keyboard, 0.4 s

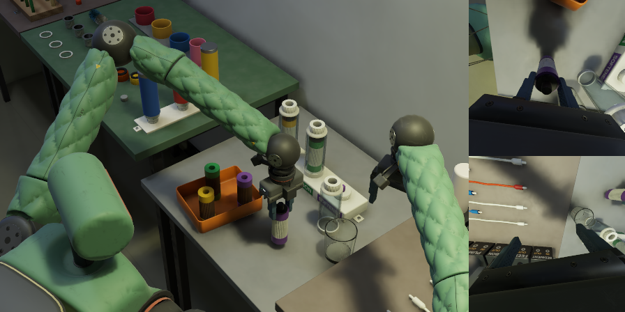R 346 1059 1053, 0 100 0, -81 0 58, 110. L 97 1253 1242, 0 100 0, 83 0 56, 43. Camera 1292, -1 65 76, 100 2 0

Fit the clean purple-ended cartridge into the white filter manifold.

L> d34 r24 w76 x12
